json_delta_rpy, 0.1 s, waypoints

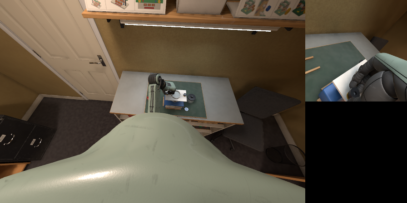R 585 -105 180, 0 0 -100, 32 -95 0, 20, tips 18 37 150, 31 75 150, 9 76 151, -13 48 79. Camera 97 3 915, 47 2 -88, 4 -100 0

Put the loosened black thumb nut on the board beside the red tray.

{"arm": {"position": {"x": -1.1, "y": -0.7, "z": -0.1}, "rotation": {"roll": 0.0, "pitch": 0.3, "yaw": 26.7}, "grip": 0.02, "thumb": {"thumb_x": 4.0, "thumb_y": 26.5, "thumb_z": -9.4}, "index": {"index_x": -2.4, "index_y": -11.8, "index_z": -3.6}, "middle": {"middle_x": -1.0, "middle_y": -11.0, "middle_z": -6.0}, "ring": {"ring_x": 0.0, "ring_y": 0.0, "ring_z": -4.0}}}
